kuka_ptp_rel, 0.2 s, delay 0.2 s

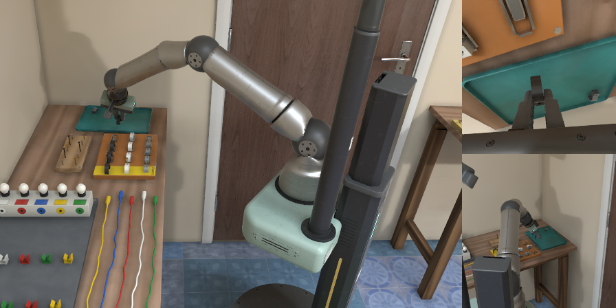R joints -8 58 -6 66 -31 41 -89, 776 -32 56, 34 -39 -86, 88 46 14, 13. Torso joints 458. Base. Camera -283 1067 866, 40 -75 -53, -85 -52 8

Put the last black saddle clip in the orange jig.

PTP_REL {A1 -2.85, A2 -1.67, A3 -0.41, A4 4.22, A5 -1.47, A6 -2.08, A7 1.24}
GRIP(7.4)
